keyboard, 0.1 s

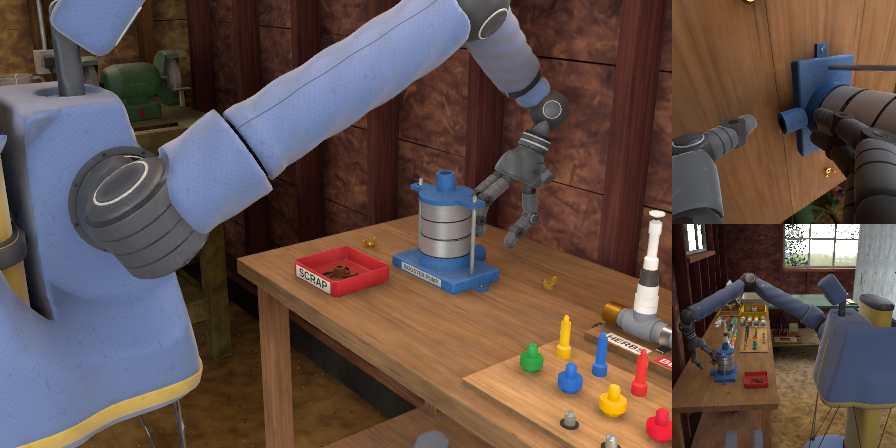R 315 523 1476, -40 90 -17, -83 -44 -36, 70, tips 0 -47 177, 15 46 178, -15 46 178. Base. Camera 594, -1 32 95, 100 2 0

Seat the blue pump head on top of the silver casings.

> a1 s1
